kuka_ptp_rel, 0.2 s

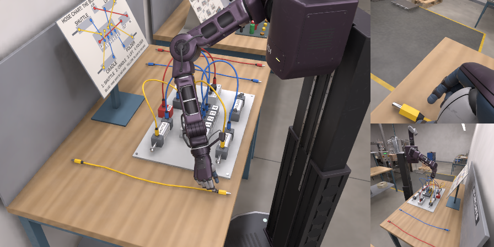R joints 62 10 -138 81 74 1 25, 290 67 898, -41 11 -91, 40 92 -7, 15, tips 12 20 104, 13 58 105, 6 37 62, -8 34 55, -18 33 50. Torso joints 924. Base. Camera 558 842 1839, -16 -75 -64, -98 21 -1

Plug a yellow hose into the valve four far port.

PTP_REL {A1 -3.75, A2 0.07, A3 2.38, A4 -2.47, A5 -1.11, A6 -1.48, A7 -1.23}
